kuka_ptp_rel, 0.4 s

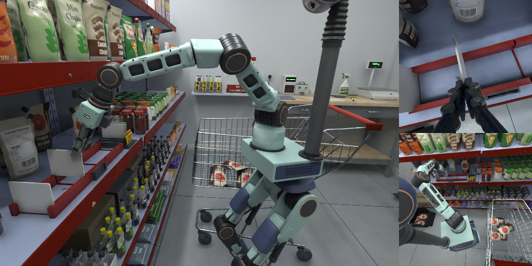R joints -35 48 -47 70 28 45 12, 755 58 1025, 48 -16 -86, -32 -95 0, 3. Torso joints 332. Base. Camera 546 798 1317, -24 -92 -32, -97 25 2

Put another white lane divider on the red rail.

PTP_REL {A1 0.18, A2 0.21, A3 0.39, A4 0.13, A5 0.12, A6 -0.22, A7 -0.28}
GRIP(0.0)
